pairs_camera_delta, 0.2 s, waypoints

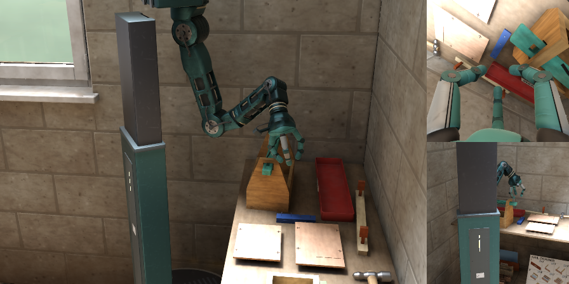R 251 54 1679, 25 94 23, 15 -27 95, 48, tips 0 -32 152, 28 16 152, -28 16 152. Base. Camera 921, -1 -92 -38

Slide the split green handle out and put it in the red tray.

position x=-45 y=+1 z=-2 rotation rx=+3.9 ry=+0.7 rz=+6.0 grip=+1 thumb thumb_x=+0 thumb_y=+0 thumb_z=+0 index index_x=+0 index_y=+0 index_z=+0 middle middle_x=+0 middle_y=+0 middle_z=+0 | base forward=+0 left=+0 turn_left=+0.0
